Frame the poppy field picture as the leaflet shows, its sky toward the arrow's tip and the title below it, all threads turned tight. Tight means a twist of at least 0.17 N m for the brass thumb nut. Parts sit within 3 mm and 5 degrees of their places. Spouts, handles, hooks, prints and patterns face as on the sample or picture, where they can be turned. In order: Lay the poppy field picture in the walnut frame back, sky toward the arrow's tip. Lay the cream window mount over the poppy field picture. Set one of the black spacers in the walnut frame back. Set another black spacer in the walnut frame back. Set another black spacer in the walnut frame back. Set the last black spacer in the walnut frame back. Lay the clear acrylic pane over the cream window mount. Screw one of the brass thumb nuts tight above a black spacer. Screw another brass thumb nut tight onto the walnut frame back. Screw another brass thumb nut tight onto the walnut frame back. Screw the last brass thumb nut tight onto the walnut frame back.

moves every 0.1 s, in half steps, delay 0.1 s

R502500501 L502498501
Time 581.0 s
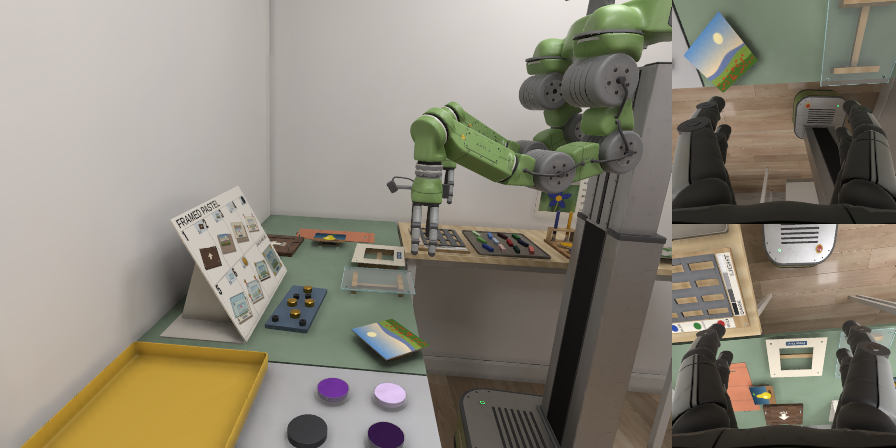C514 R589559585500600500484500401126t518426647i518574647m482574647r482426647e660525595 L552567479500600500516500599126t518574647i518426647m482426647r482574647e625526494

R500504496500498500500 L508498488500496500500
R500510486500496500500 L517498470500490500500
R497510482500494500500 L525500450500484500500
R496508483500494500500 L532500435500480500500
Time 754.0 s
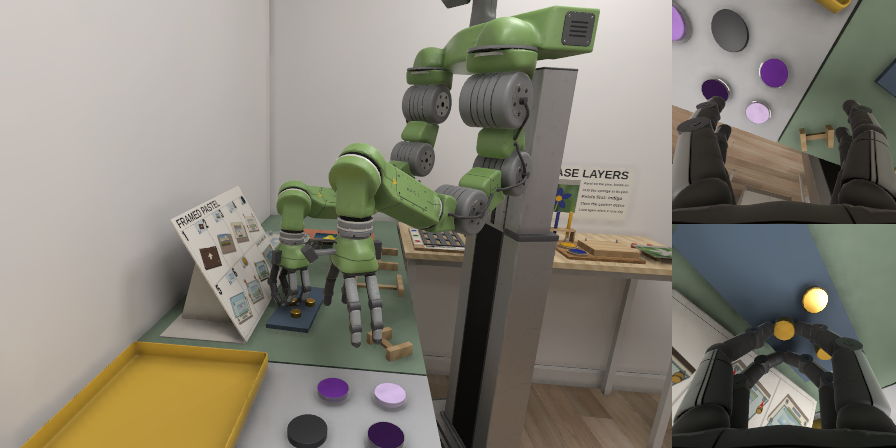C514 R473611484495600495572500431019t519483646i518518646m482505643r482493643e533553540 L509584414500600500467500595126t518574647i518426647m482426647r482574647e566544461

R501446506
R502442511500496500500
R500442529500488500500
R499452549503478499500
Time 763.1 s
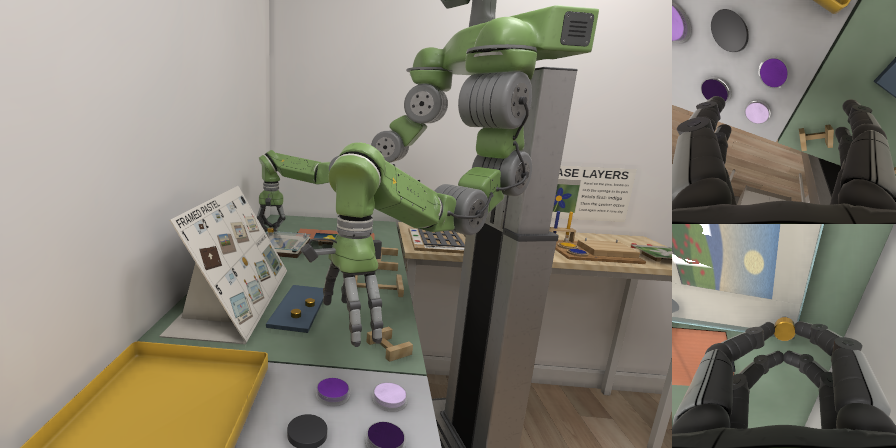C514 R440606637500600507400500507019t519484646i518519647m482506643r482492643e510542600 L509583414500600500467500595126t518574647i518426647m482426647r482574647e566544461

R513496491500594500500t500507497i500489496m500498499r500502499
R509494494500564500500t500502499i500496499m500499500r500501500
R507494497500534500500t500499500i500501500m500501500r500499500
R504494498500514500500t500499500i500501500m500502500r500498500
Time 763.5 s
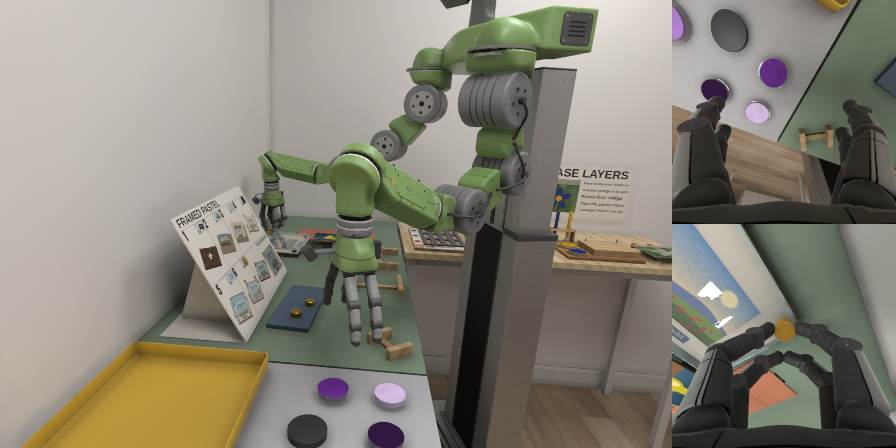C514 R442606636505600506425500566020t519483646i518519647m482506643r482492643e510542600 L509583414500600500467500595126t518574647i518426647m482426647r482574647e566544461

Rt500498500i500502500m500502500r500498500
Rt500498500i500502500m500503500r500497500
Rt500496499i500503499m500504500r500496500
R503498499t500498500m500505501r500495501
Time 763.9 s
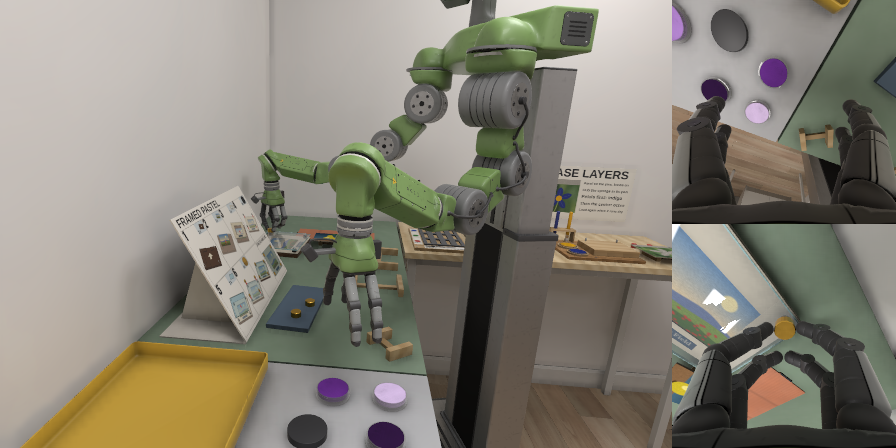C514 R442605636505600506429500570025t519481646i518522647m482508643r482490643e510542600 L509583414500600500467500595126t518574647i518426647m482426647r482574647e566544461

Ri500501499m500509502r500492502
R503498502t500499501i500499500m500510503r500492503
R502498504500496500500i500499500r500493502
R500498504500474500500m500505501
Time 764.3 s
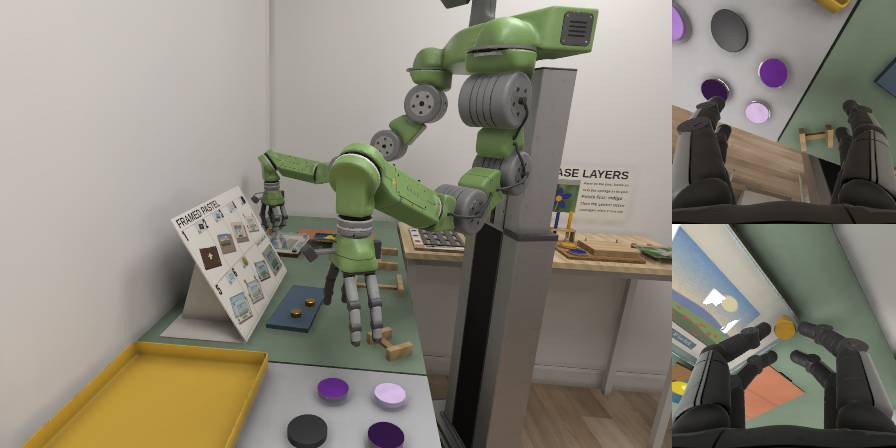C514 R443605636505600506429500570029t519478646i518523646m482516645r482482645e510542600 L509583414500600500467500595126t518574647i518426647m482426647r482574647e566544461

R495498504500448500500m500503501r500497501
R492498505500418500500
R488498504500396500500
R487498501500386500500
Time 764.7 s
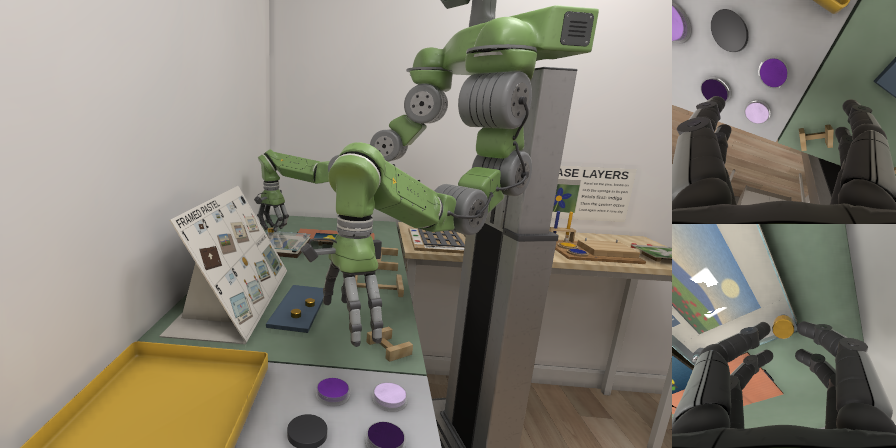C514 R441605637503600507409500542029t519478647i518523646m482522646r482478646e509541600 L509583414500600500467500595126t518574647i518426647m482426647r482574647e566544461

R487498499500382500500
R486498496500382500500
R487498494499384502500
R489496491499384502500
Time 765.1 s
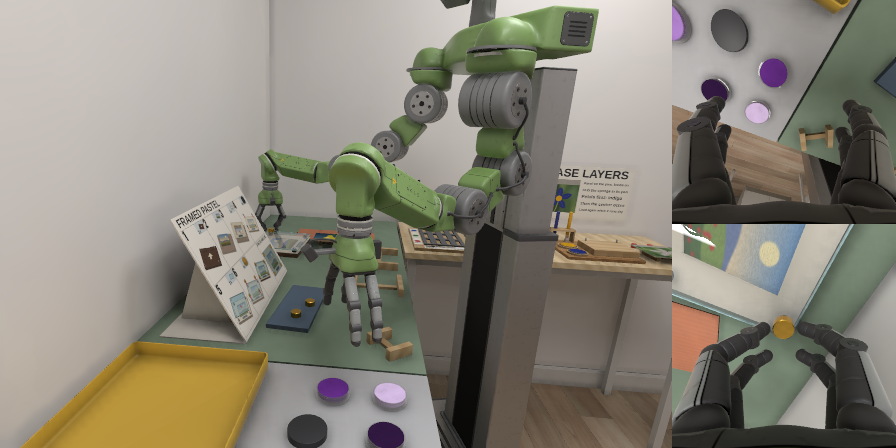C514 R438605637497600507408500462029t519478647i518523646m482522647r482478647e510541600 L509583414500600500467500595126t518574647i518426647m482426647r482574647e566544461

R491498487500382500500
R494498484500382500500
R496498483500382500500
R501498484500384500500
